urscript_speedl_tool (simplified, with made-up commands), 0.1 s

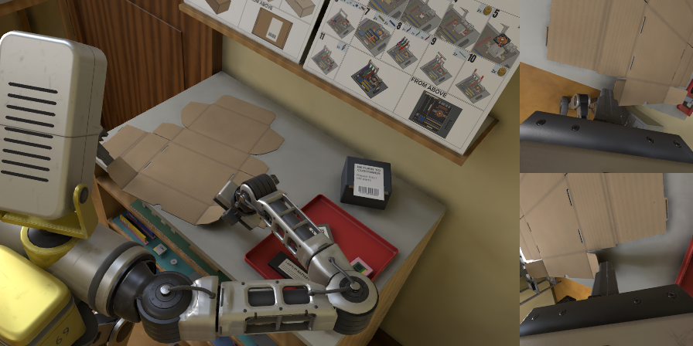R -16 887 698, -31 88 37, 79 45 -41, 0. L -338 887 864, 49 87 -4, 79 -46 -41, 0. Base. Camera 929, 5 72 69, 100 -7 0

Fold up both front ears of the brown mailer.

right: speedl(in_tool([0.008, -0.073, -0.006, -0.31, -0.42, 0.00]), a=5)
right: rq_move(255)
left: speedl(in_tool([0.001, 0.072, 0.000, 0.28, -0.39, 0.05]), a=5)
left: rq_move(255)
set_base([0.000, 0.000, 0.00])
